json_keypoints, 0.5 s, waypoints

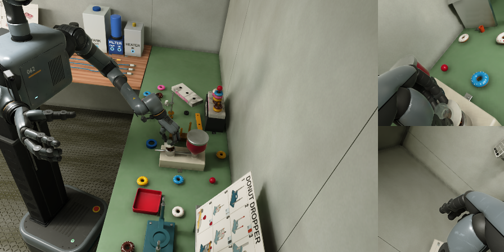R 490 -322 663, 93 37 -3, 37 -93 1, 96, tips 17 -13 122, 29 106 123, 6 107 125, -18 107 121. L 552 254 148, 4 0 -100, -100 4 -4, 20, tips 17 -29 123, 25 -66 124, 6 -64 124, -13 -41 57. Base. Camera 912 -717 1171, -20 73 -66, 92 36 12
{"right": {"points": [378.1, -366.1, 666.9, 468.3, -268.1, 662.2, 510.9, -375.9, 663.1], "thumb": [16.8, -12.7, 121.9], "index": [29.1, 106.0, 123.5], "middle": [5.6, 107.0, 124.6], "ring": [-18.0, 106.8, 121.1]}, "left": {"points": [547.6, 253.8, 268.3, 532.1, 254.5, 147.6, 571.8, 252.7, 149.1], "thumb": [17.1, -28.7, 122.9], "index": [25.2, -65.7, 123.9], "middle": [5.6, -64.2, 123.9], "ring": [-13.4, -41.4, 57.4]}, "base": [0.0, 0.0, 0.000]}

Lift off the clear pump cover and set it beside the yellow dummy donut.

{"right": {"points": [377.0, -366.5, 666.9, 467.2, -268.5, 662.4, 509.8, -376.4, 663.3]}, "left": {"points": [475.2, 183.6, 235.5, 475.1, 183.0, 114.8, 499.7, 180.9, 117.4], "thumb": [18.0, -39.4, 120.2], "index": [24.3, -60.4, 122.4], "middle": [5.6, -59.3, 122.2], "ring": [-13.2, -41.4, 57.3]}, "base": [-0.1, 0.0, 0.000]}
